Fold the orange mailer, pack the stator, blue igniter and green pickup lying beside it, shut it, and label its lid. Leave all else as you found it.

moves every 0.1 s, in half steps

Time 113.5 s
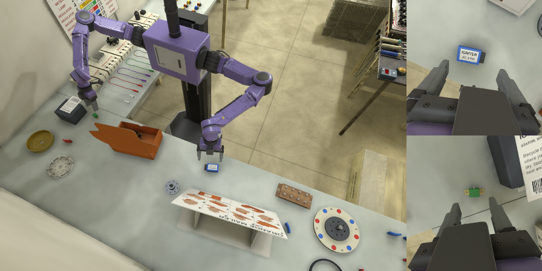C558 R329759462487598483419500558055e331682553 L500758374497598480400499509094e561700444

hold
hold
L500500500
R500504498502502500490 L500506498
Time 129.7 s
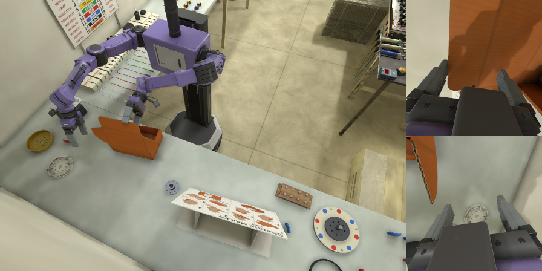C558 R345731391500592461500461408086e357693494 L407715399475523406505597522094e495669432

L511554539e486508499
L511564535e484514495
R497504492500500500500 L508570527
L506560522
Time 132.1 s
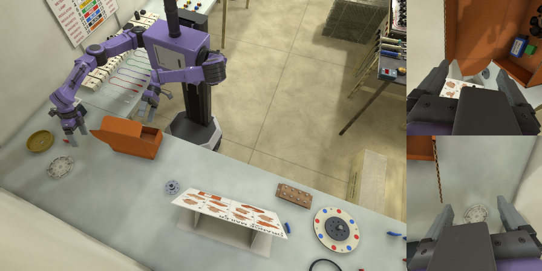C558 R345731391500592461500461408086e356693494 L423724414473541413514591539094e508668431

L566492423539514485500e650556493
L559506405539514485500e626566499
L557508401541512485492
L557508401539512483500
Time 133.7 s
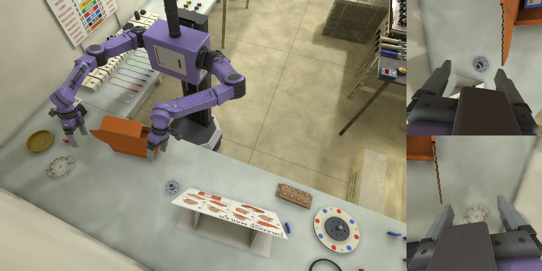C558 R345731390500592461500461408086e356693494 L439730367477589460544546577086e527684426

R500500500 L498500502
L498500502
hold
L498500500
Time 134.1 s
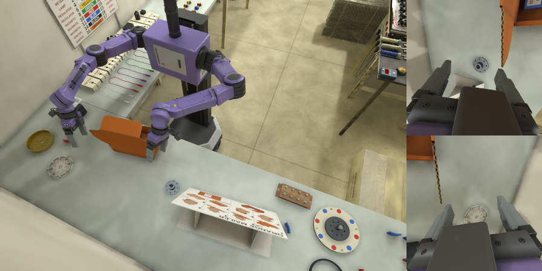C558 R345731390500592461500461408086e356693494 L439730368477589460544547577086e527684426

hold
hold
hold
R516496503494500500500 L486500501504500498500
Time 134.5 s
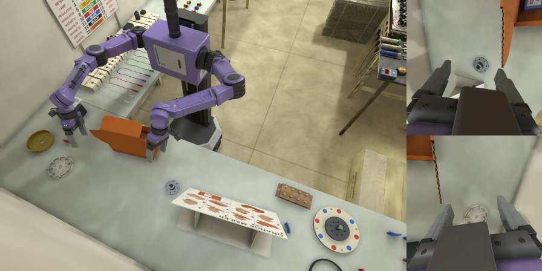C558 R345731390500592461500461408086e356693494 L438730368477589460544546577086e526684426

R530494504490500501500 L474502504506502498500
R535496505490500501500 L466502507
R529500506 L473500512
R523500510 L485500519
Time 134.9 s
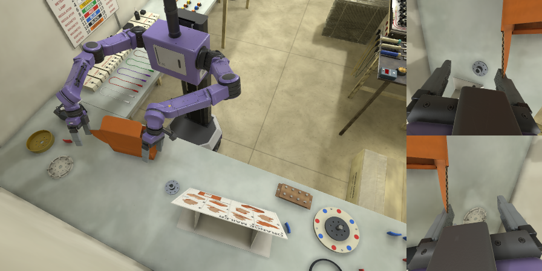C558 R350731391499590456500456410086e352692498 L434730369478590462546544578086e522683425

R521498518 L492500527
R528500526 L493502537
R532500532 L489502543e508498501
R537502533500500496500 L487502547e506498502
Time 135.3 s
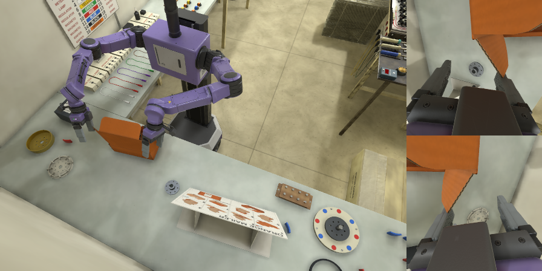C558 R353730397499590456501456410086e348690503 L433730375478590462546544577086e523682426

R538504531 L487504547e504496502
R540504529 L483506545e498490504
R544504527 L477504546e492490503
R552502522 L467502545500498500500e480486501
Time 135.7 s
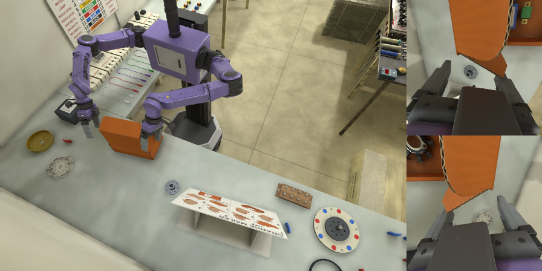C558 R360731402500590456501456410086e344688508 L430731383478590462546544577086e523680427

R555500514 L461500541e470488498
R556500504 L454500532
R550500500496502498495 L458500525498500502494
R537502511480502500500e480504524 L476504526485500511500
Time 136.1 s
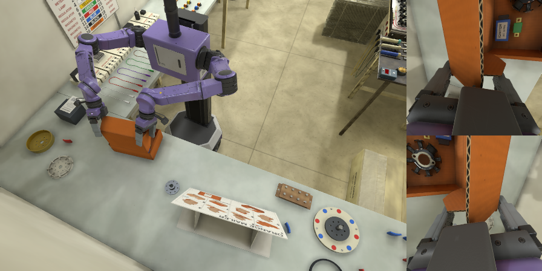C558 R370731403500589455500455411081e345686507 L423731389478589461545545577080e517678426

R520508527464500499490e450518562 L497508534469500518496
R511518543462500499500e442526577 L509518545465500521500
R510532549468498498496 L512530549473500516496
R507538542478500500500 L511536541481500511500
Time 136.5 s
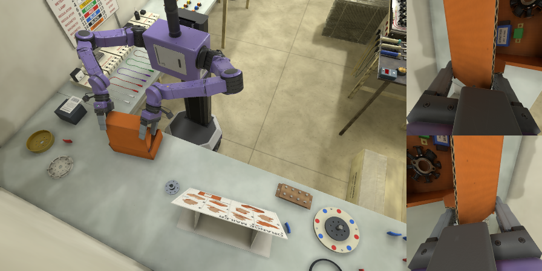C558 R373733410500577436501436423072e336689519 L424734396468577445539563567072e524678428

R506544532484500499496 L510540531485500509495
R504542526486500499500 L510538523487500509500
R504540524486500499496 L508538521487500509496
R504538522484500499500 L508536521487500509500e506522494
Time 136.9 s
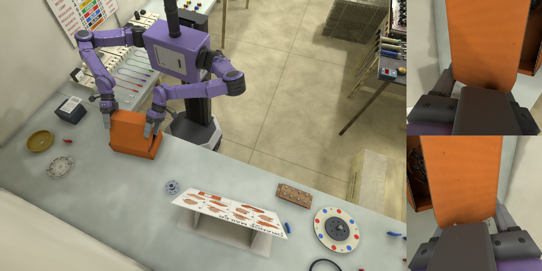C558 R373740415500570429501429430064e332693526 L426740401464570438535571561064e526680427

R503538518484500499495 L505536520487500509496e503524492
R501538516484500499500 L505534516487500509500e501524492
R501536514486500499500 L503534514486500507500e497522490
R501524510490500499500 L503522508490500505500e498514494
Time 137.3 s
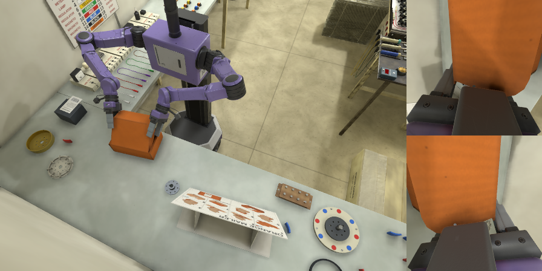C558 R374747418500563422500422437060e330699531 L427747404461563432531578554060e526685426

L500512506
hold
hold
hold
R470482504508502499500 L506500498504500500500
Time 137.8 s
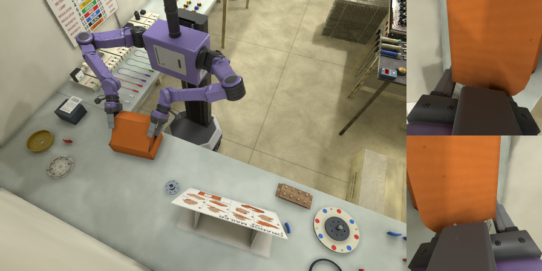C558 R374747418500562421500421438060e329700532 L427747404461562432531579553060e526685425

R442464508518504499534 L512502497506500498500
R439450513532508496500 L512502497506500498497
R463452517544512495500e515450481 L506502500504500498497
R483454517554512494500 L502502500502500500497
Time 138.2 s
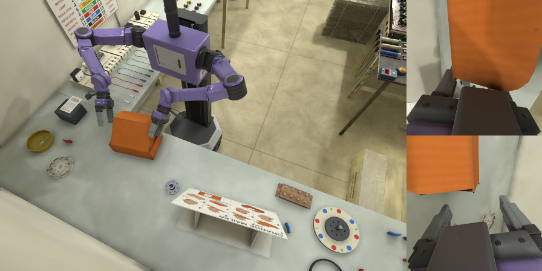C558 R365740420498574432496432426094e330693533 L428748404462564434532577556057e528685426

R493456519558514494500
R498456520558514492500
R502458522558514492500
R519464517556512494500
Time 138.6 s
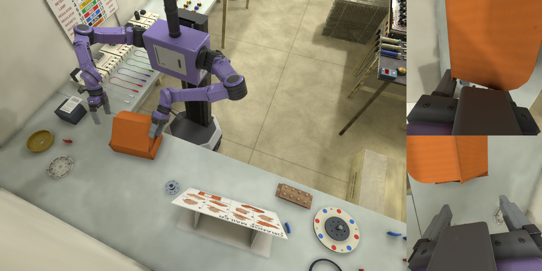C558 R364733424498593462486462408094e336683524 L428748404462564434532577556057e528685426

R541472509556512494500
R572488499552512494500e579468406
R593504489548512494500e587484401
R595530487540510495500e581502410
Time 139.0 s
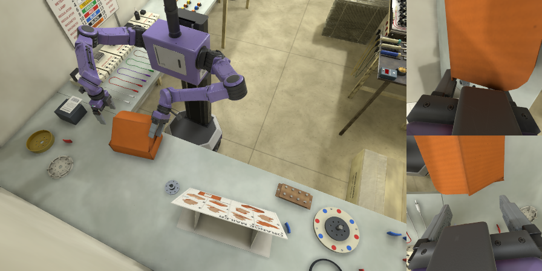C558 R374730424501600494478494403094e349677508 L428748404462564434532577556057e528685426

R581544488532508498500e569514427
R550538494e541514457 L500500500
R522520498508502499500
hold
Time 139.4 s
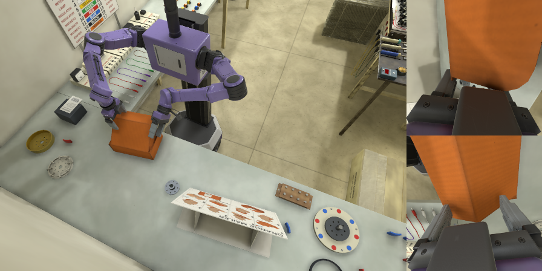C558 R385736423502600508474508404094e358679498 L428748404461564434532577556057e528685426

R500500502
hold
R500504500
R500518500
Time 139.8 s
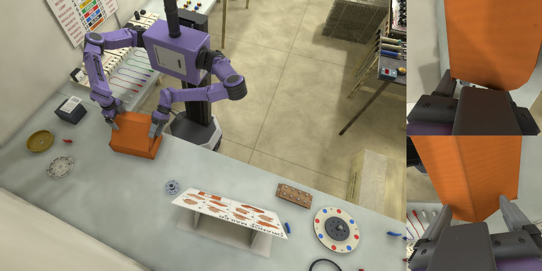C558 R385736423502600508474509404094e358679498 L428748404461564434532577556057e528685426

R500534500498500500500
R500536498492500501500
R500526496486500503500 L504498498
R500514496488500503500 L529488486
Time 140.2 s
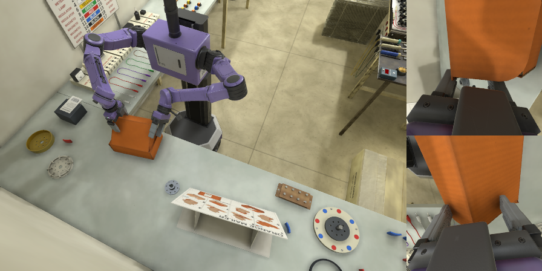C558 R385742422501600503474504403094e356680499 L429748403462564434532576556057e528685426

R500506498492500503487 L558476472500498498500
R502506500488500503500 L582466468504494498500
R504508504480500503493 L590462471508486497500
R502510502474500506500 L593458479512482495500e579518542
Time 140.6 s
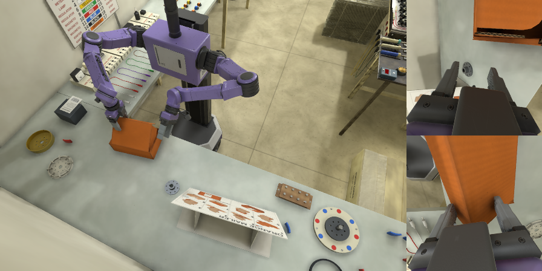C558 R386743422499600495474494403074e354680501 L443742398465567434530575560057e542687432

R498512500472500506494 L593458485514478493500e569522541
R496514494473500508500 L593458487516476493500
R495514492473500508493e474506524 L589462487514476493500
R497514490471500508494 L562472491510482495500
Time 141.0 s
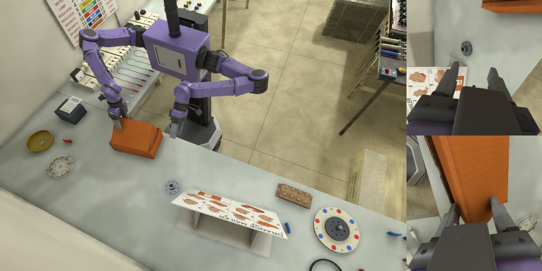C558 R385745422494597478475477406062e349679506 L459734396477573436524568569057e554691439

R497514492470500506500
R498518496472500506500 L506496498
R498520502474500506497
R498520504478500506509
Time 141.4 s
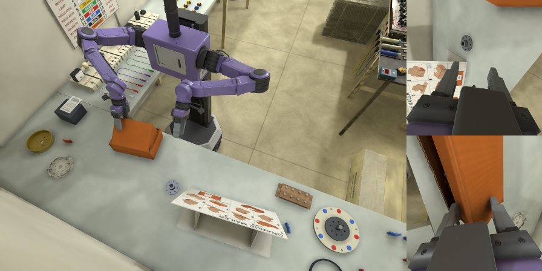C558 R385748421490591461477460412060e345680510 L461733396479574436523567571057e556691440

R500518506484500503500
R500512504490500503500
hold
R500504500
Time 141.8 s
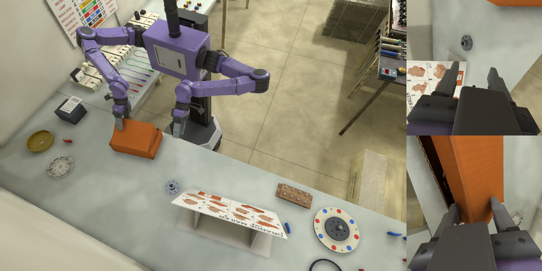C558 R385749422489589455477454414062e344680512 L461734395479574436523567571057e556691440

hold
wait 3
R498504504510500497500
R497506510520498495500
R497510512522498494500
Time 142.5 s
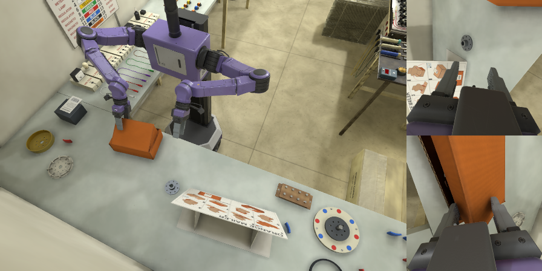C558 R385749423490591459477458412063e344680512 L461734395479574436523567571057e556691440

R497514510518500497500
R499516510520500497500
R499518510526502494500
R499518510535500491500e518516469
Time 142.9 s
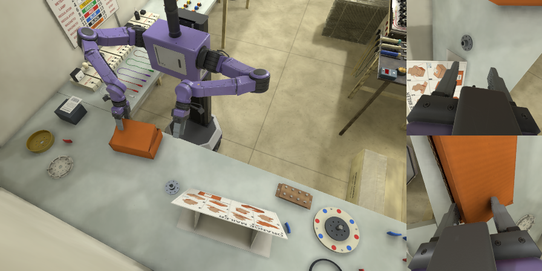C558 R385751424493595470476469408063e346680510 L461733396479574436523567571057e556691440

R499520508543500489500e525522458
R500520506547500488500e532524451
R500518504541500489500
R500512502526500494500
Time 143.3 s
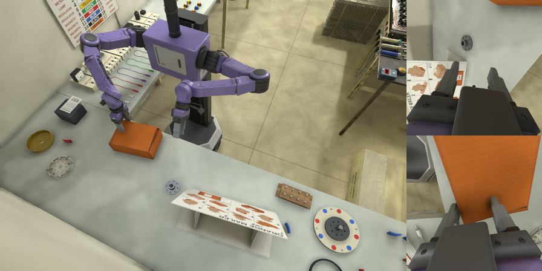C558 R385754426499600495475495403062e350684503 L461734395479574436523567571057e556691440

R500506502512500497500
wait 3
R500500500500500500500
hold
hold
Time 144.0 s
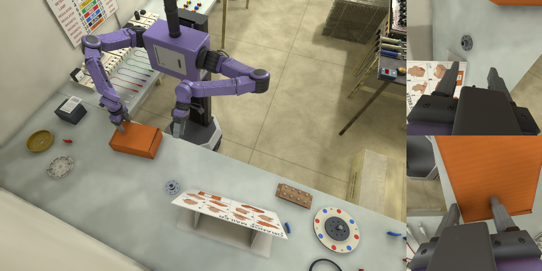C558 R385755426500600500475500403062e351684501 L461734395479574436523567571057e556691440

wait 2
R498502502506500498500
R498504506512500497500
R498506506520500495500
R498510504524500494500
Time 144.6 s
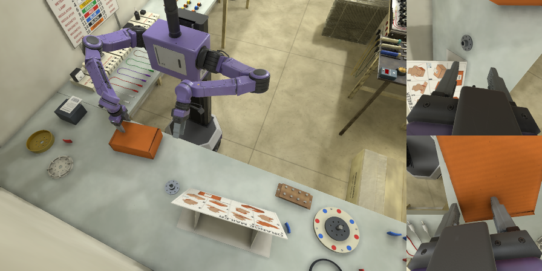C558 R385755426502600505475506403062e353685500 L461734395479574436523567571057e556691440

hold
hold
hold
R500502502502500500500
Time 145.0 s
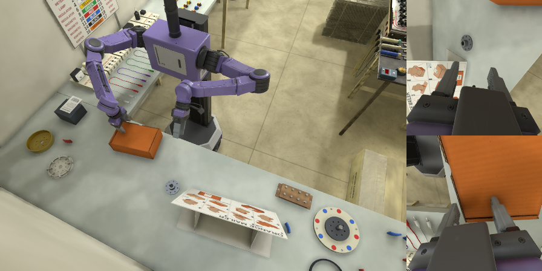C558 R385756426504599512475513404062e355686497 L461734396479574436523567571057e556691440

hold
hold
R489458509498502502500
R475418520490502503500e475458542
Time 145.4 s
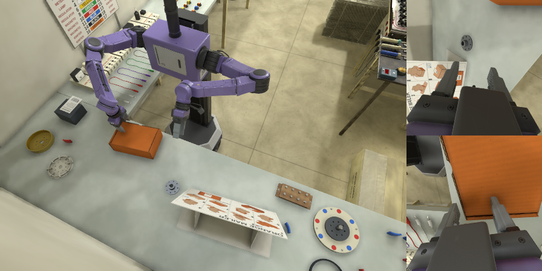C558 R384752427503599512475512404062e355685498 L461734395479574436523567571057e556691440

R443416542476504506500e438452587
R415448569465506509500e407470627
R394480584457506513500e395494656
R388494589453506514500e403518672
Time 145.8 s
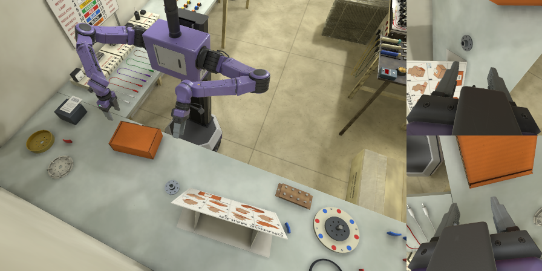C558 R369743439497599489471489405062e341679518 L461733396479574436523567571057e556691440

R390500588453506516500e419540679
R392500586453506516476e438560685
R392500586453506516500e460580686
R390502588453506516500e482602694
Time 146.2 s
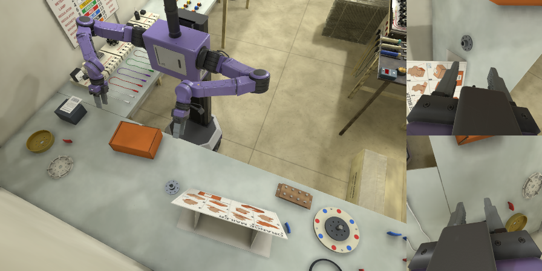C558 R350743454487591461471459414038e329689551 L461734395479574436523567571057e556692440

R388502589453508516500
R394502584455508517500
R426500558469506512500
R464500529
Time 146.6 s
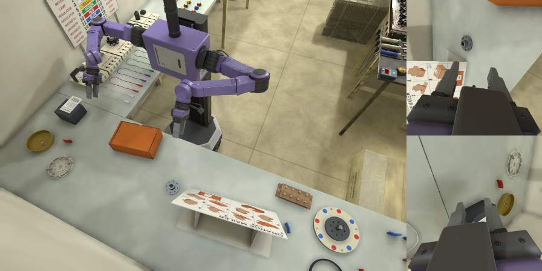C558 R333743468478577440472436428038e333709582 L461733396479574436523567571057e556691440

hold
hold
hold
hold
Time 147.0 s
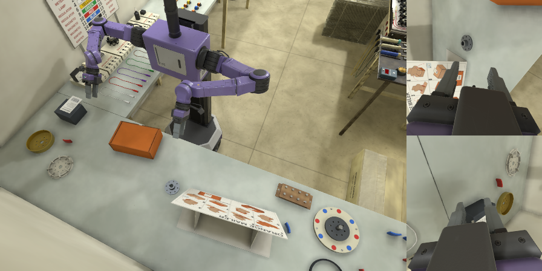C558 R333743468477577440472436428038e334710583 L461734395479574436523567571057e556691440

hold
R500500502
hold
R498500502
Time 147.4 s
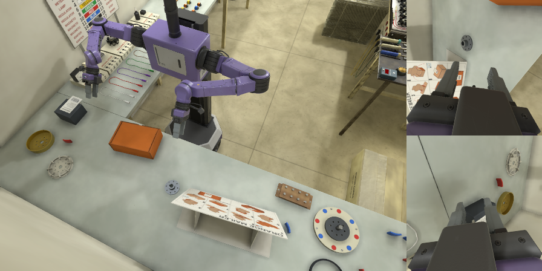C558 R333743468477577440472436428038e334710583 L461734395479574436523567571057e556691440

hold
hold
hold
hold
R462500529484502507500
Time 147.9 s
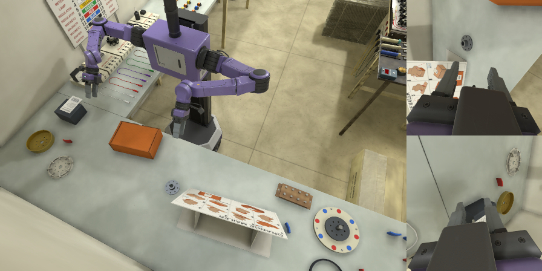C558 R333743468477577440472436428038e334710584 L461734395479574436523567571057e556691440

R422500560467504513500
R392504586455506517500
R389510593455506517500
R396534586467506515500
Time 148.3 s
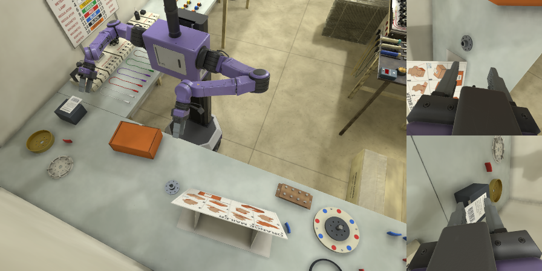C558 R317744481470560426477420445038e351727602 L461733396479574436523567571057e556691440

R407556573479506512500
R439550547488504507500
R470526522
R492506507
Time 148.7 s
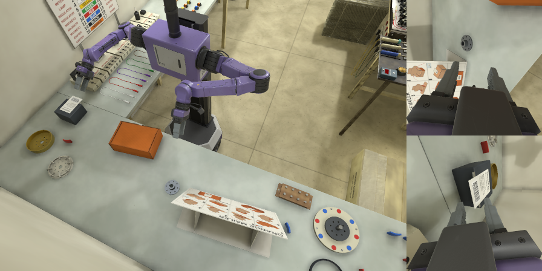C558 R305751491465550421480413454038e363733608 L461734395479574436523567571057e556691440

hold
hold
hold
hold
hold
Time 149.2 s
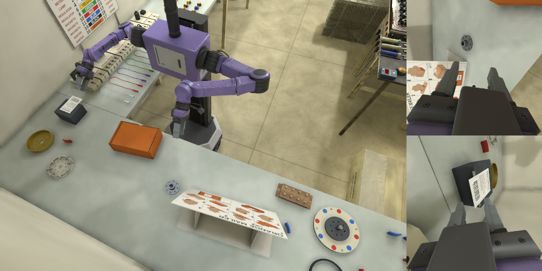C558 R305751491465550421480413454038e363733608 L461734395479574436523567571057e556691440

R502500498
hold
hold
hold
R495512490
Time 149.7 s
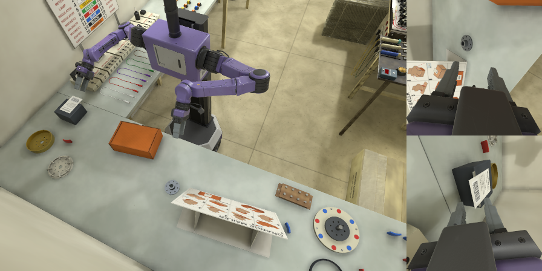C558 R305751490465550421480413454038e362733608 L461734395479574436523567571057e556691440

R491522483
R486528473
R484526469
R483520465
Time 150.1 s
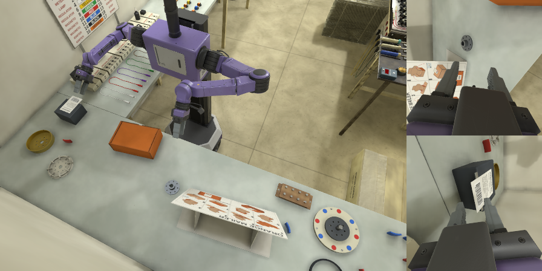C558 R303756486465550421480413454038e358733605 L461734395479574436523567571057e556691440

R483510463
R483496463
R485488467
R490488479
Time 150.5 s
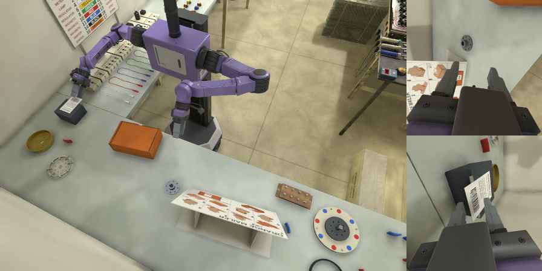C558 R300756480465550421480413454038e351730601 L461734395479574436523567571057e556691440

R495492490
hold
hold
hold
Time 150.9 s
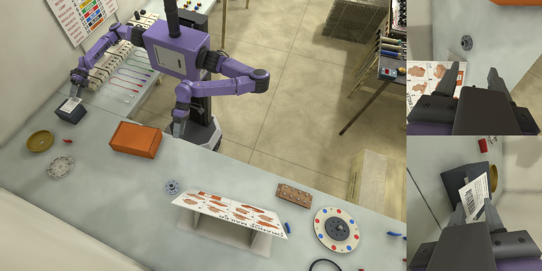C558 R299755479465550421480413454038e350730600 L461734396479574436523567571057e556691440

R500500500500500500462
hold
hold
hold
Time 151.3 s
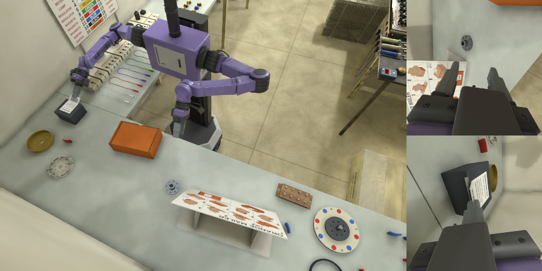C558 R299755479465550421480413454000e350730600 L461733396479574436523567571057e556691440

hold
hold
R498472494
R495438490
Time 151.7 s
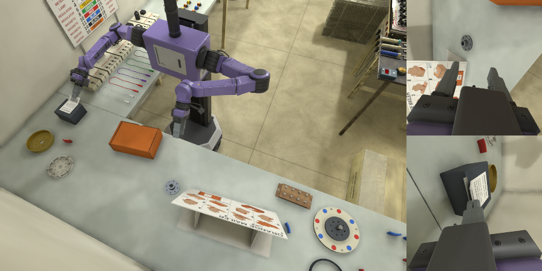C558 R299754479465550421480413454000e350730600 L461734396479574436523567571057e556691440

R493406484
R493404482
R495402486
R497408492
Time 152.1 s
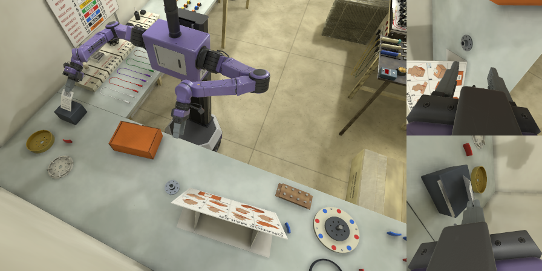C558 R298737476465550421480413454000e346725597 L461734395479574436523567571057e556691440

R500436496
hold
hold
hold
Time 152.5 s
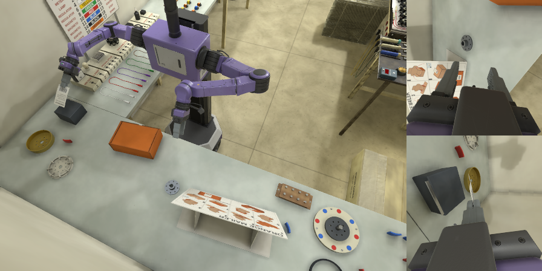C558 R298729475465550421480413454000e344723596 L461734395479574436523567571057e556691440

hold
R548500472500498500500e491498489 L488510499510478499476
R598500445500494500500 L478522498520456500500
R633500422500492500500 L468530496528438500500
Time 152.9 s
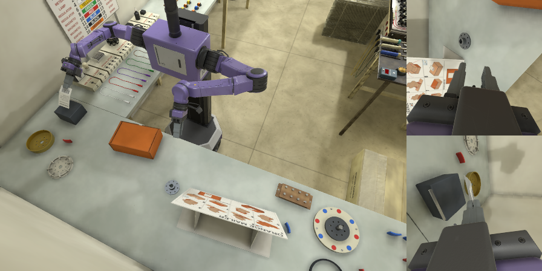C558 R305729471466550420480413454000e342723594 L460735396486578438514563576033e550687437

R636502418500492500500 L466532497530434500500
R640500419500492500500 L466526499530434502500
R643498421500492500500 L468522500528436504500e402458477
R643498421500492498500 L468514500529436508500e414472482
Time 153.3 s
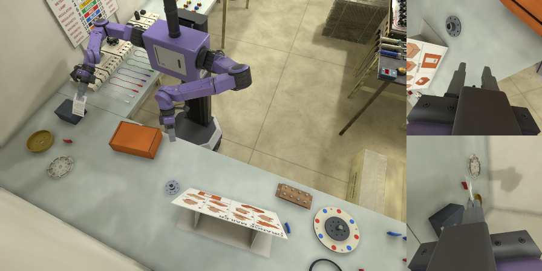C558 R330729457469550419483413453000e334711583 L453740395509588453480548586033e530675431

R640500419500494498500 L466512499527436512500e425482488
R640500419500492498500 L466506499527436514500e435486493
R640500419500492500500 L466504499525436516500e445490494
R640498419498492500500 L466500499523436518500e454494495
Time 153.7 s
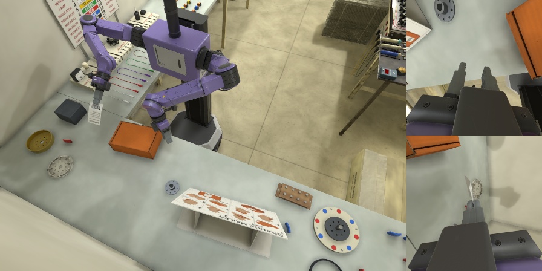C558 R354729442473550418485414452000e329691560 L447742395517595474444531577033e518672430

R642498419498492500500 L464500499522436520500e462498495
R642500419500492498500 L462500499520436523500e470502496
R642502419500492498500 L460500499518436525500e476504496
R639516421500494498500 L458500497516436525500e484504497
